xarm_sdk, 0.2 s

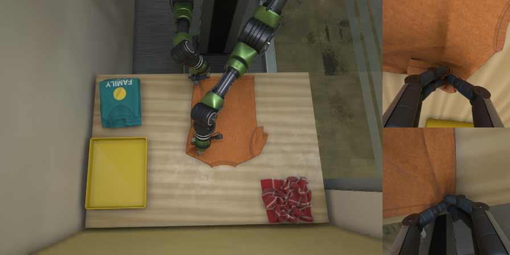R 373 -151 20, 0 0 -100, -11 -99 0, 0, tips 0 -5 141, 12 7 144, -12 8 144. L 695 -162 39, 0 -10 -100, 100 9 -1, 0, tips 0 6 142, 12 -6 145, -12 -7 144. Base. Camera 859 -205 1093, -22 1 -97, 1 100 1
right.set_servo_cartesian([372.7, -151.5, 19.5, -179.9, 0.1, -6.4])
right.set_gripper_position(0)
right.move_thumb(0.0, -4.8, 141.2)
right.move_index(11.5, 6.6, 143.9)
right.move_middle(-11.5, 7.6, 144.4)
left.set_servo_cartesian([694.6, -162.3, 39.0, -179.6, 5.6, 95.1])
left.set_gripper_position(0)
left.move_thumb(0.0, 5.5, 141.8)
left.move_index(11.5, -6.3, 144.8)
left.move_middle(-11.5, -6.5, 144.4)
base.move(0.0, 0.0, 0.0)

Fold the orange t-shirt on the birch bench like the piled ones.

right.set_servo_cartesian([372.5, -150.0, 27.6, -179.8, 0.1, -6.6])
right.set_gripper_position(3)
right.move_thumb(0.0, 8.1, 134.2)
right.move_index(11.5, -4.5, 138.9)
right.move_middle(-11.5, -4.7, 139.1)
left.set_servo_cartesian([693.4, -158.2, 57.4, -179.6, 5.1, 94.6])
left.move_thumb(0.0, -9.4, 133.8)
left.move_index(11.5, 6.6, 138.7)
left.move_middle(-11.5, 6.3, 138.3)
base.move(0.0, -0.2, 0.0)
